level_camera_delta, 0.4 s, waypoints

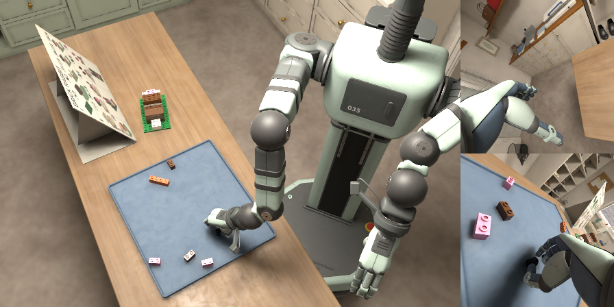R -31 1260 601, 0 100 1, -87 0 50, 10, tips 14 23 91, 15 56 92, 5 37 62, -9 34 55. L 270 890 344, 0 100 0, 41 0 91, 81, tips 13 10 103, 18 -89 104, 3 -89 105, -11 -90 102. Base. Camera 1280, 0 82 58, 100 0 0

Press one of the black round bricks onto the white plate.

R500500500500500500493t500505500i501493500m500500500r500500500 L500500500 B500500500
